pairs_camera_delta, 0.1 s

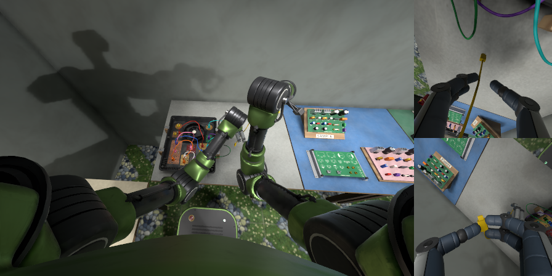R 263 -105 560, 29 23 93, -70 71 5, 6, tips 0 -12 127, 12 12 131, -12 10 130. L 181 -10 807, 34 56 76, -16 -76 63, 28, tips 0 21 146, 12 -17 146, -12 -31 146. Base. Camera 802, 0 -52 -85

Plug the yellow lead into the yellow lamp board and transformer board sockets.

R: position x=+0 y=+0 z=+0 grip=-6 thumb thumb_x=+0 thumb_y=+4 thumb_z=-2 index index_x=+0 index_y=-5 index_z=-2 middle middle_x=+0 middle_y=-3 middle_z=-2 | L: position x=+0 y=+0 z=+0 grip=+1 thumb thumb_x=+0 thumb_y=+0 thumb_z=+0 index index_x=+0 index_y=+0 index_z=+0 middle middle_x=+0 middle_y=+0 middle_z=+0 | base forward=+0 left=+0 turn_left=+0.0
